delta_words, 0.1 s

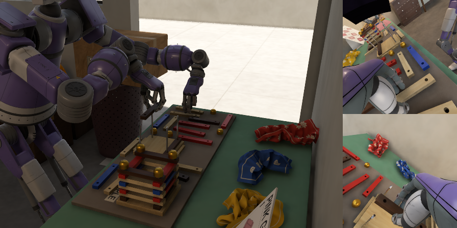R -61 466 1154, 1 100 0, 94 -1 -34, 15, tips 15 31 124, 23 61 125, 7 60 125, -10 42 56. L 80 587 1435, 0 100 0, 35 0 94, 28, tips 15 -25 125, 24 -69 125, 6 -68 125, -10 -40 66. Base. Camera 634, 0 39 92, 100 -1 0

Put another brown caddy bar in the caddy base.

R left 18 down 11 away 7 cw 1 tipleft 1 close 14t502519494i499491497m499491496r500500500 L right 0 open 1t500500500i500500500m500501500r500500500 B500500500
